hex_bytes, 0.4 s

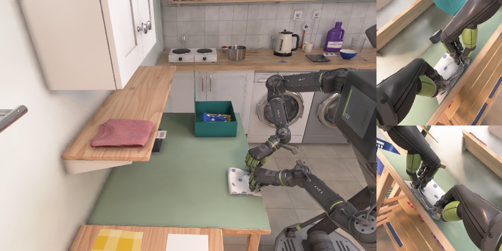R 277 783 890, -35 92 -17, -83 -39 -41, 0, tips 15 41 124, 21 51 126, 4 48 126, -12 47 122, -27 49 109. L 268 782 800, -31 93 20, 78 37 -50, 0, tips 16 -36 125, 22 -49 125, 5 -45 124, -13 -47 122, -28 -49 109. Base. Camera 1625, -1 51 86, 100 3 0

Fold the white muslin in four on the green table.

8387AB7DD800800800FFF80080080080080080080080080080080080080080080083284D7E0800800800FFF800800800800800800800800800800800800800800800800800800
